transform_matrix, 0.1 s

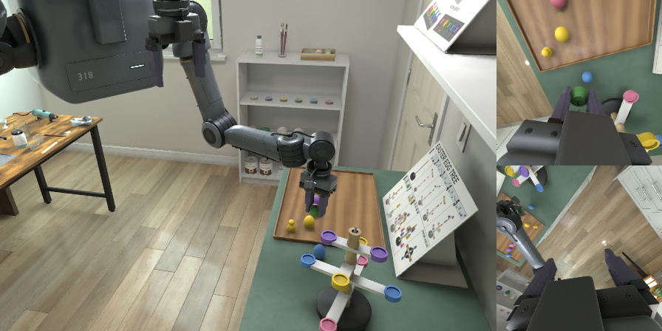R 316 55 601, 0 0 -100, 0 -100 0, 94. L 453 390 163, 0 1 -100, 98 21 0, 32. Base. Camera 1025 -349 816, -67 56 -48, 65 76 -1
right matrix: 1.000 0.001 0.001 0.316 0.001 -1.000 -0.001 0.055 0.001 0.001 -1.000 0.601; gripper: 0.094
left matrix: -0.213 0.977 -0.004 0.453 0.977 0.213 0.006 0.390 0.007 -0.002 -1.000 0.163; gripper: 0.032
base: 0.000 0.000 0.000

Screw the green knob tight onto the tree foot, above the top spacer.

right matrix: 1.000 0.000 0.000 0.316 0.000 -1.000 0.000 0.055 0.000 0.000 -1.000 0.601
left matrix: -0.356 0.935 0.000 0.493 0.935 0.356 -0.002 0.373 -0.002 -0.001 -1.000 0.184; gripper: 0.017
